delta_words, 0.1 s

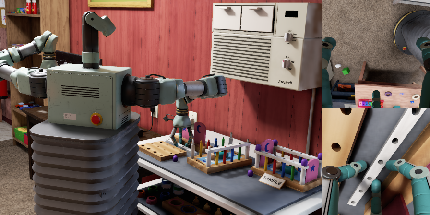R 115 636 1962, 0 100 0, 85 0 53, 39, tips 0 -28 147, 24 14 147, -24 14 147. L -530 381 1969, 0 100 0, 97 0 -26, 142, tips 0 82 147, 71 -41 147, -71 -41 147. Base. Camera 669, 1 23 97, 100 -2 0

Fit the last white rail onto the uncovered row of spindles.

R left 6 down 1 near 3 open 1t500500500i500500500m500500500 L right 0 tipaway 0 B500500500
